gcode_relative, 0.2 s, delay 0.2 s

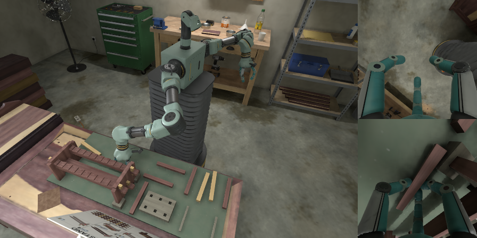R 39 -660 33, 5 -19 -98, 23 -95 19, 17, tips 0 -22 146, 10 9 143, -10 9 143. L 386 239 273, 26 -5 -97, -14 -99 2, 59, tips 0 37 146, 33 -19 147, -33 -19 147. Base. Camera 600 -1051 969, -37 64 -67, 85 52 3

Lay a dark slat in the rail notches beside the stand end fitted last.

T1 G91 G1 X-2.5 Y7.7 Z42.3 A0.0 B0.1 C-0.2 S1.9
T2 G91 G1 X0.0 Y0.0 Z0.0 A0.0 B0.0 C0.0 S59.7
